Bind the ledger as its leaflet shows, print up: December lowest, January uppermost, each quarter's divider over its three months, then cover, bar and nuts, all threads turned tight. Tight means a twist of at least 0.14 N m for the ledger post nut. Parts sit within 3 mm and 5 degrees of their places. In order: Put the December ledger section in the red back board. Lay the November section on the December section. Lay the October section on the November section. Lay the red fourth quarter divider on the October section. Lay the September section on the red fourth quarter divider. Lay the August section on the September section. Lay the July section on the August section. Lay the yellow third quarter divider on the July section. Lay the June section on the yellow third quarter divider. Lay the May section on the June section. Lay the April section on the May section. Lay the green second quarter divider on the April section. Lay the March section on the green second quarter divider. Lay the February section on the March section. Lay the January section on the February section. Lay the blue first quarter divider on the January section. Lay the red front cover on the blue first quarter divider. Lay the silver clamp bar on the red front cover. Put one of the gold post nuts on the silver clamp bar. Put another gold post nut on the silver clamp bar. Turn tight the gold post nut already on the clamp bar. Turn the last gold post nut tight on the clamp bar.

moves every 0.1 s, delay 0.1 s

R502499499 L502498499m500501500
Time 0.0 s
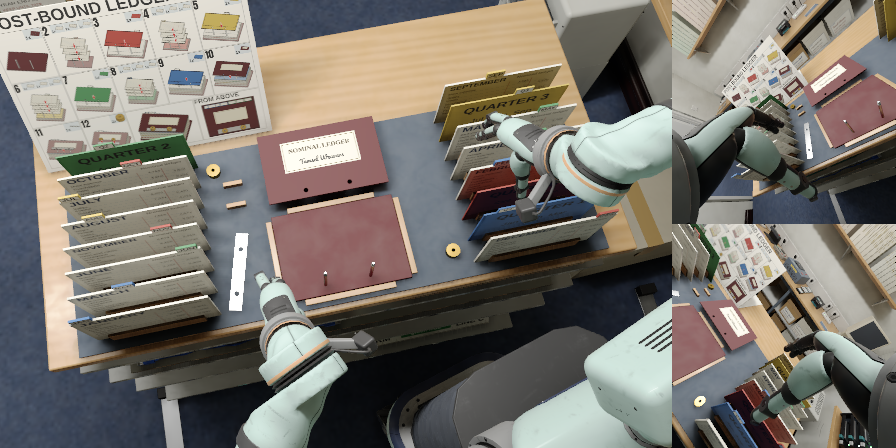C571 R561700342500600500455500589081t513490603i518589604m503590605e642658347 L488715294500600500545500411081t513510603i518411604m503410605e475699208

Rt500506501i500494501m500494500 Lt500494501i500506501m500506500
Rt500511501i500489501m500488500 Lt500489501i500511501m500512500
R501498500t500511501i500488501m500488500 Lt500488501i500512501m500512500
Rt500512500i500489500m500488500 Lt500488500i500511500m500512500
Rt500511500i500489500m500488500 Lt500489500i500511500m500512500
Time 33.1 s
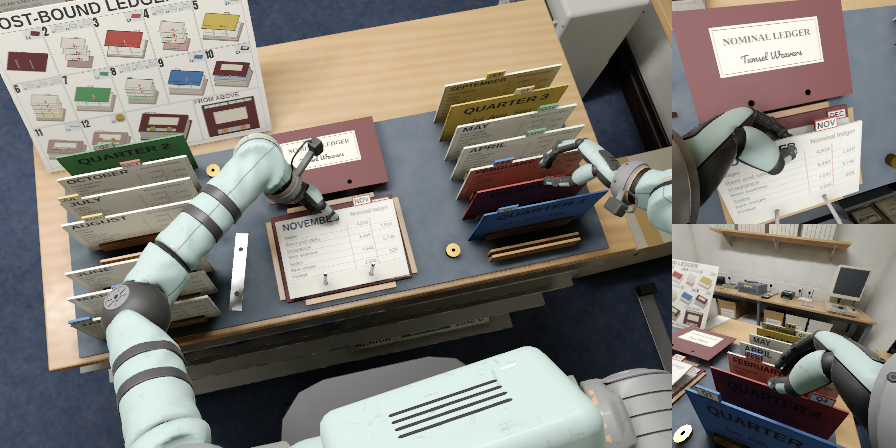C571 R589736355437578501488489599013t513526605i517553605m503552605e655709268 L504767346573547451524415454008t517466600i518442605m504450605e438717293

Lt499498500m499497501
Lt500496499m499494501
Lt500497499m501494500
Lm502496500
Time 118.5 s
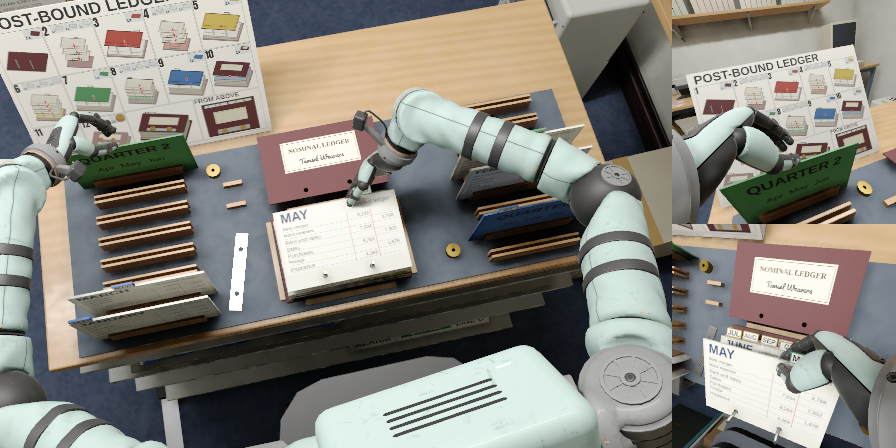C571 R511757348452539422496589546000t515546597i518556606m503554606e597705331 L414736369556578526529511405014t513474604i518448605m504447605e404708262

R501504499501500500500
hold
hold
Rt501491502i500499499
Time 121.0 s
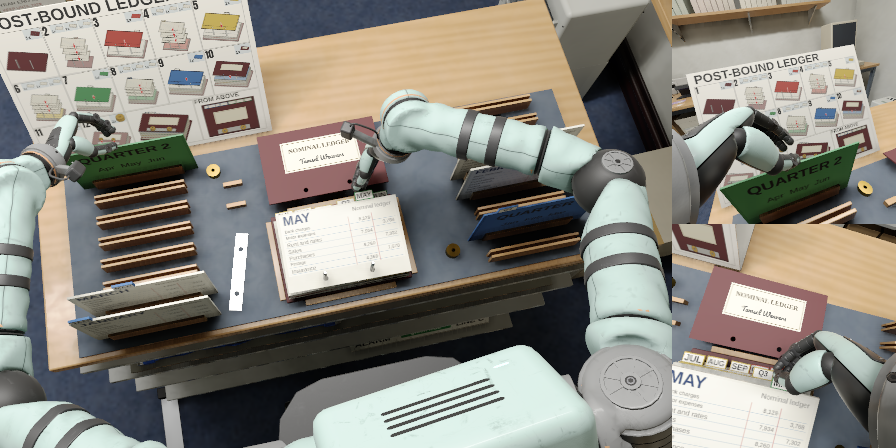C571 R515759358462572443511565575000t514539601i518546603m503548604e596698334 L414737369557578526529511405014t513474604i518448605m504447605e404708262

R527461518503499506500t499488503i500506502m500505501
R528459522499498506500t499489503
R527460524496498506500m500504501
R529462525497498507500
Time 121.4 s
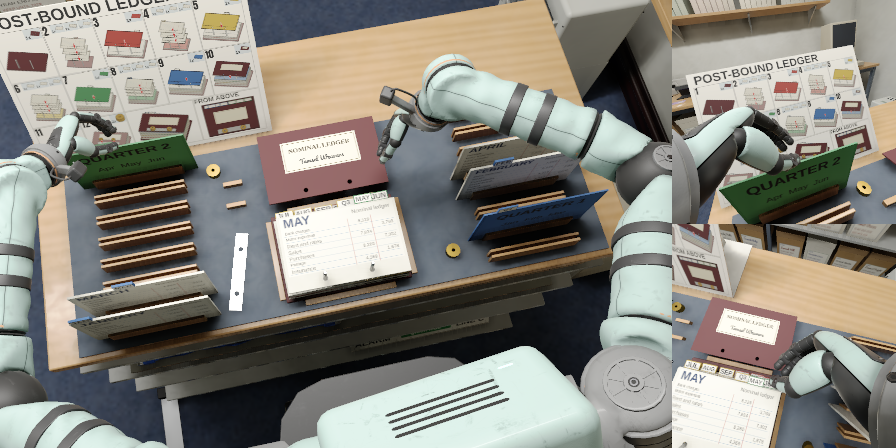C571 R526742367456571444504564577011t513528604i518551605m503552605e607691333 L415736369556578526529511405014t513474604i518448605m504447605e404708262

R532465523499497507500
R539470519504497507500
R545476514510498507500
R546484508514499506500
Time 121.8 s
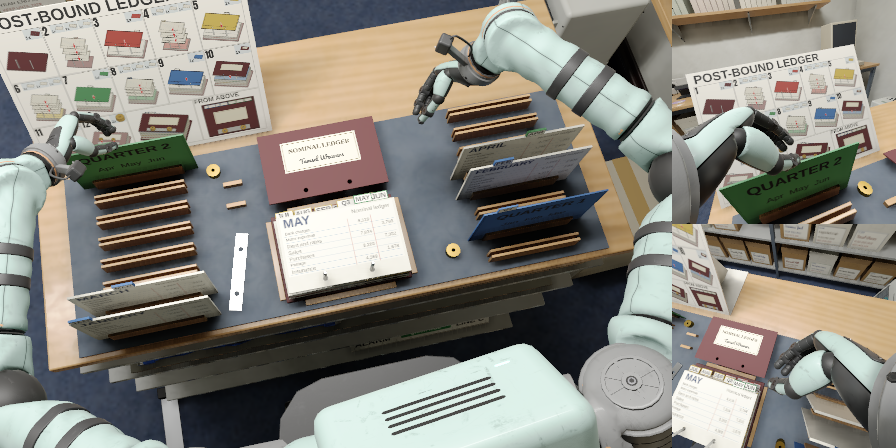C571 R541728378451567444495561579013t512526604i518552605m503552605e615685331 L414737369557578526529511405014t513474604i518448605m504447605e404708262

R544491503517499505500
R541497500518499504500e535508472
R538500498518499504500
R535502496518500504500
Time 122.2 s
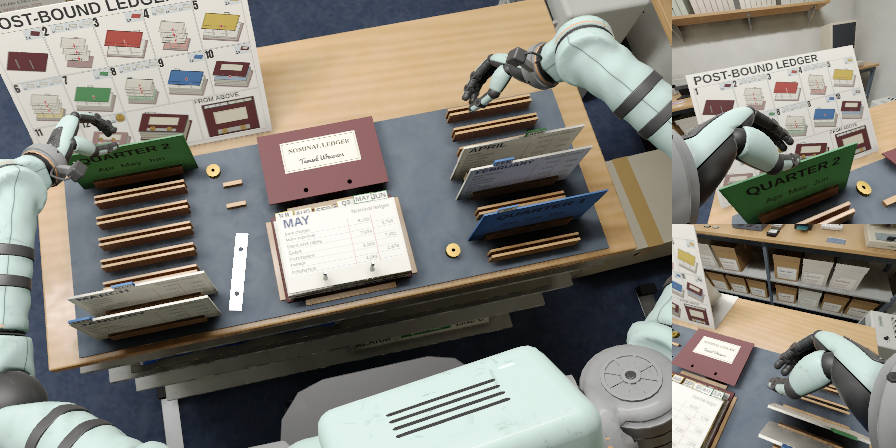C571 R560725380446575462489538592013t512526604i518552605m503552605e633686320 L415736369556578526529511405014t513474604i518448605m504447605e404708262

R534504495518500504500
R534505494518500504500
R533506494518500504500
R532509493517500504500
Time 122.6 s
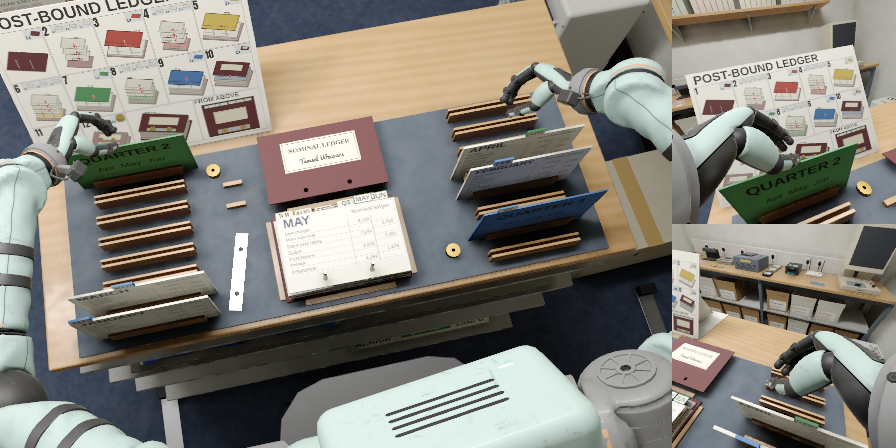C571 R575727380441580485488510599013t512526604i518552605m503552605e646688305 L415736369556578526529511405014t513474604i518448605m504447605e404708262

R529513491516500504500
R517517489511500503500
R505521488505500501500
R500522492
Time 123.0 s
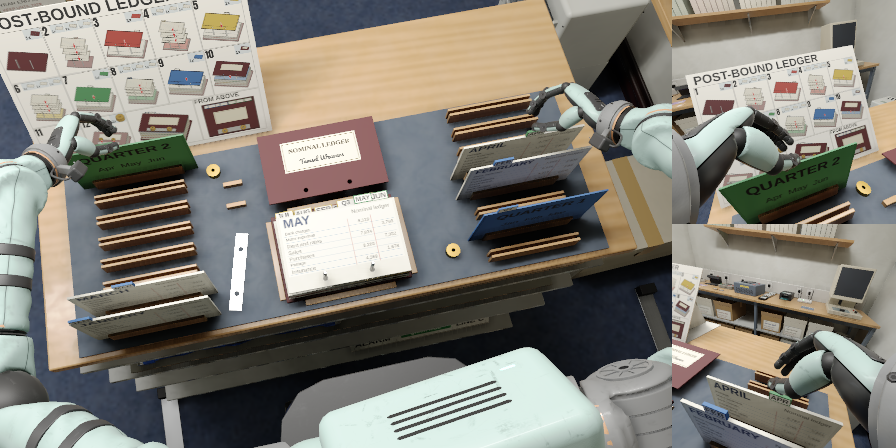C571 R585734376438578500487489599013t512526604i518552605m503552605e653690292 L415736369556578526529511405014t513474604i518448605m504447605e404708262

R499520496
R499516498
R500513498
R501510497
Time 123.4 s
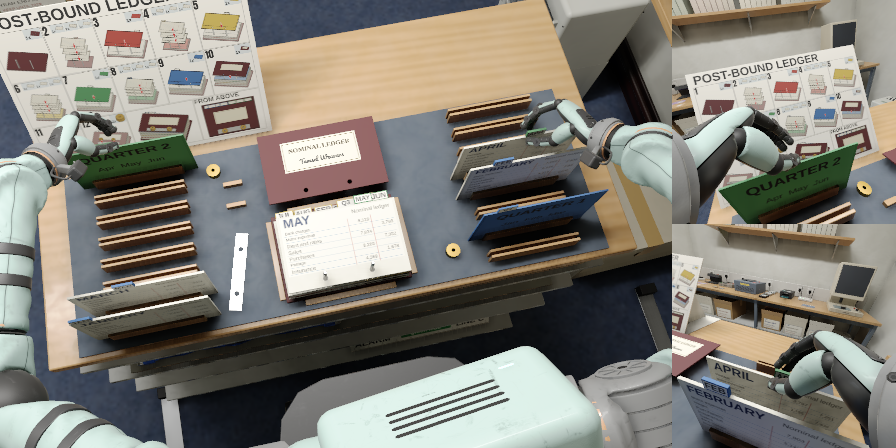C571 R585743375438578501487489599013t512526604i518552605m503552605e653695290 L415736369556578526529511405014t513474604i518448605m504447605e404708262

R501507496
R500504496
R500503497
R500501498
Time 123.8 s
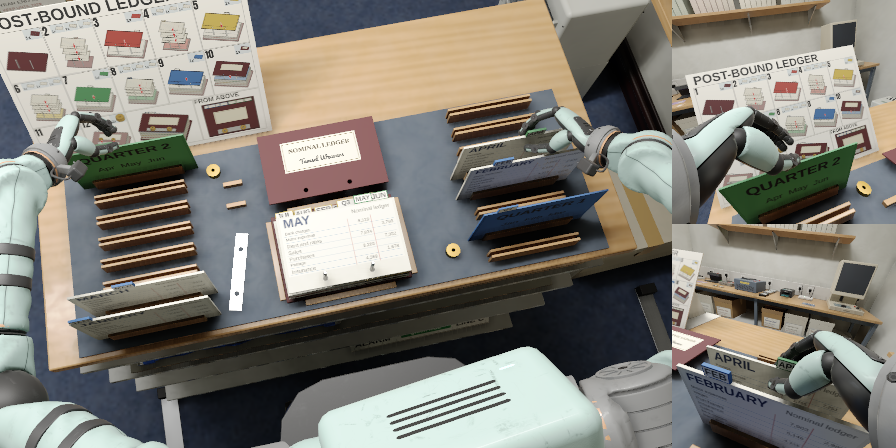C571 R585746374438578501487489599013t512526604i518552605m503552605e653697290 L415736369556578526529511405014t513474604i518448605m504447605e404708262

hold
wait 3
R499499498
hold
R499498499
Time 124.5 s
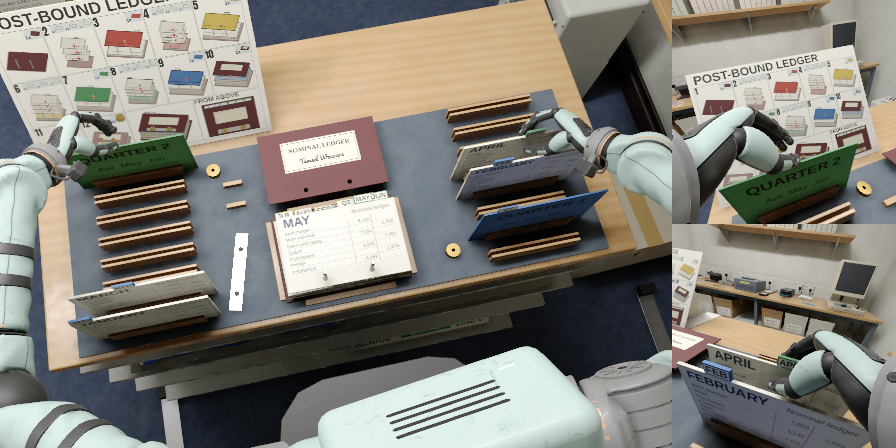C571 R585747374438578501487489599013t512526604i518552605m503552605e653697290 L415736369556578526529511405014t513474604i518448605m504447605e404708262

hold
hold
Rt500505500
Rt502515495
Rt503516494
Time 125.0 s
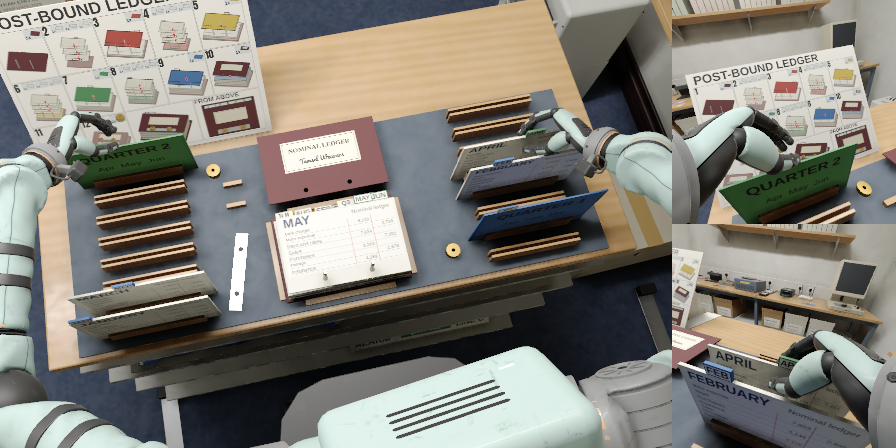C571 R585746374438578501487489599011t513529604i518552605m503552605e653697290 L415736369556578526529511405014t513474604i518448605m504447605e404708262

Rt503516493
Rt503515492
Rt503514491i500498500
Rt503514491i500496500m501497499
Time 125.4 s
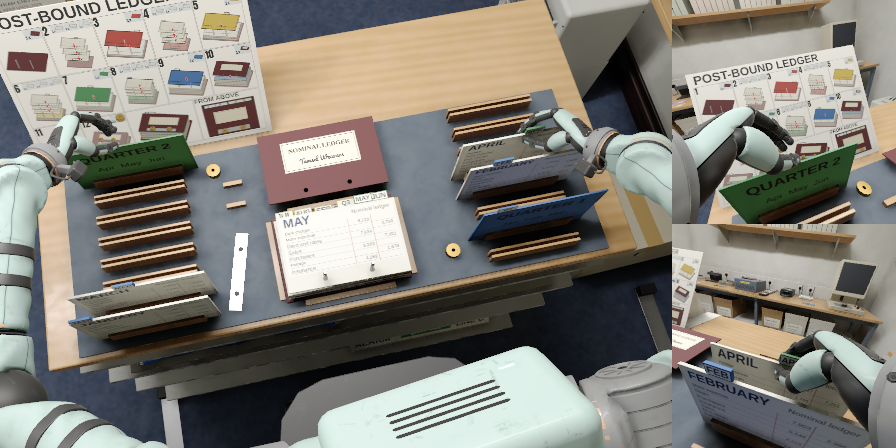C571 R585747374438578501487489599000t515542599i518554606m503554606e653697290 L415736369556578526529511405014t513474604i518448605m504447605e404708262

Rt502514490i499494499m501495498
Rt502514490i499492498m501493497
Rm500492497
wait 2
R500496498501500501500
R500492496502500501500
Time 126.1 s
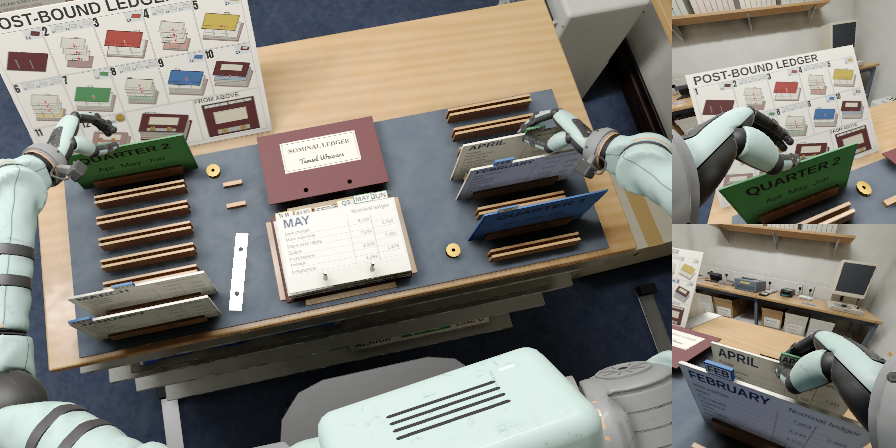C571 R585747374438578501487489599000t515544598i517554606m504554606e653697290 L415736369556578526529511405014t513474604i518448605m504447605e404708262

R500486496505500501500
R500481497507500501500
R495471499505500501500
R489461502
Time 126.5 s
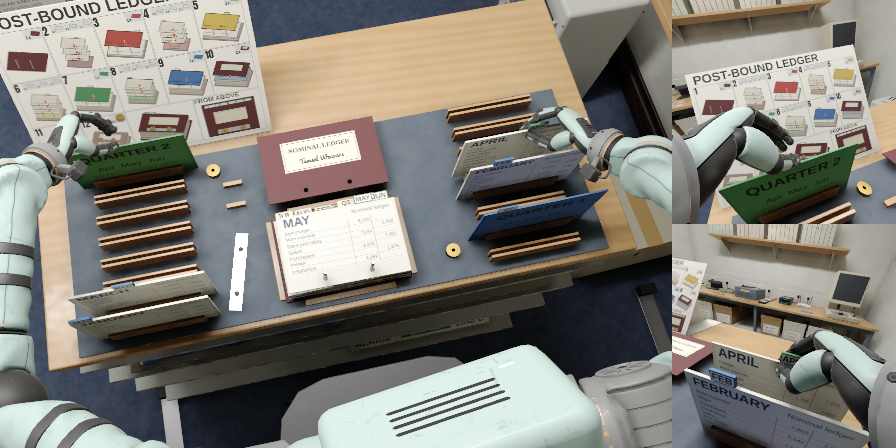C571 R585742373436577506488482598000t515544597i517555606m504554606e654695287 L415736369556578526529511405014t513474604i518448605m504447605e404708262

R480456505494500499500
R471454508487500498500t502513491i500493498m500499500
R464458508484500497500
R459463506483500496500
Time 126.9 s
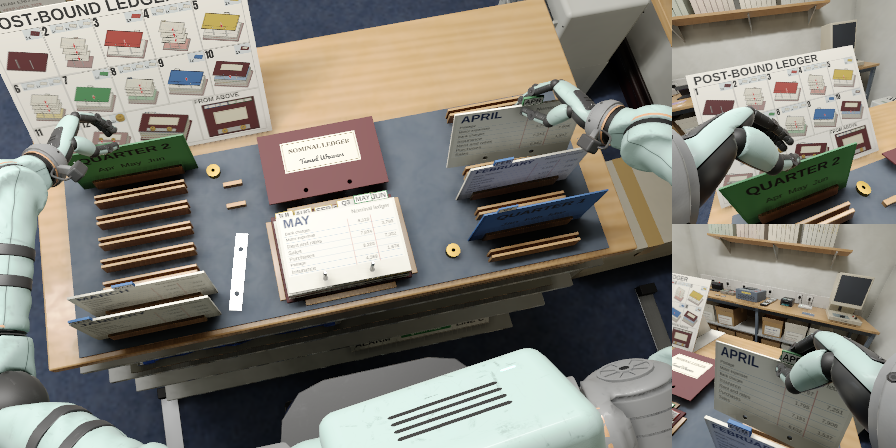C571 R577724375437578500488490599000t516545597i517555606m504553605e652686294 L415736369556578526529511405014t513474604i518448605m504447605e404708262

R455468505483500497500t501512492m499497499
R452471504484500497500m499495498
R451474503484500497500m500493497
R450477502484500497500
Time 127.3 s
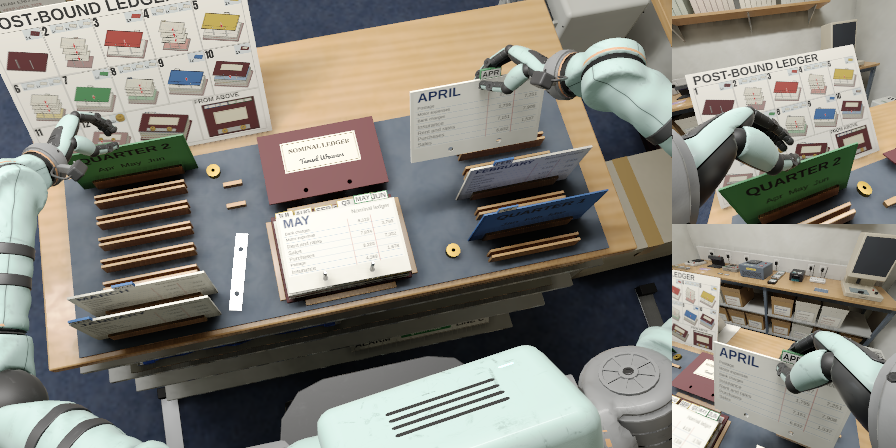C571 R557710377442579479488517598000t516546596i518556606m503554606e640683313 L415736369556578526529511405014t513474604i518448605m504447605e404708262

R449482500484499496500
R449488498483500496500
R452497495482501496500
R457506490482500496500
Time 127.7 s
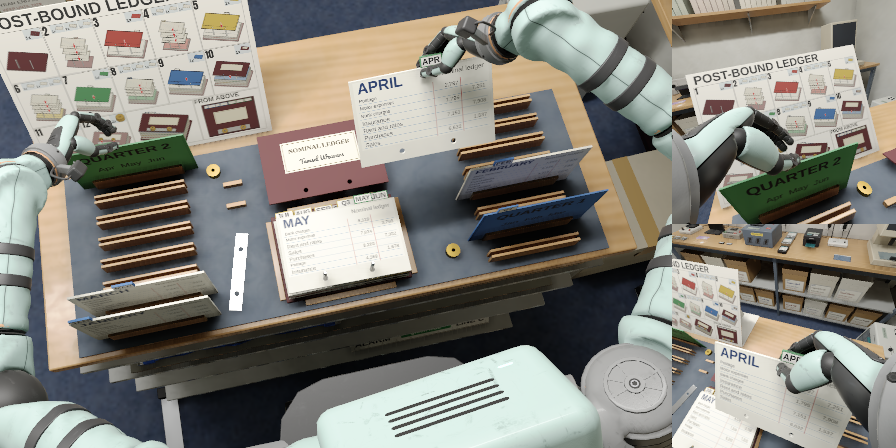C571 R534703377447574459490543590000t516546596i517556606m503554605e619677329 L414736369556578526529511405014t513474604i518448605m504447605e404708262

R463518484483500496500
R468528480483501496500
R476536478484501497500
R482542476485500497500t502511492m501498499
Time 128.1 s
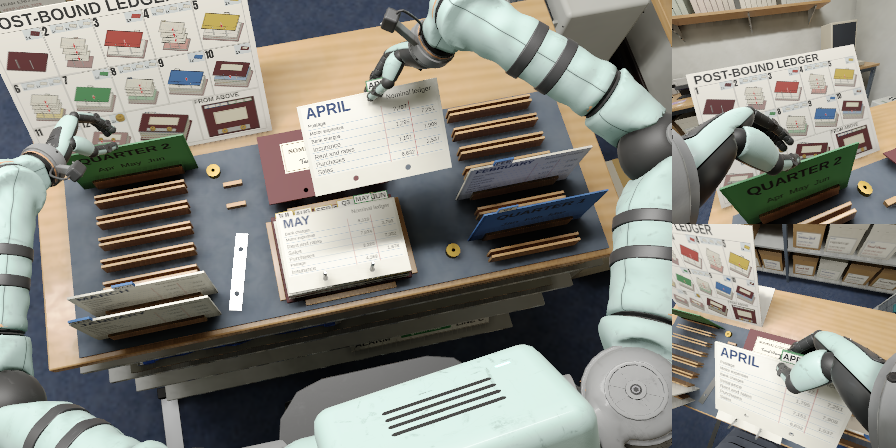C571 R516711370452563439494567574000t516546596i517556606m503554605e601677336 L414737369556578526529511405014t513474604i518448605m504447605e404708262

R486544475486500497500m502496499
R489545475487501497500m502495499
R490542476487501497500
R491538478489500497500m500493498
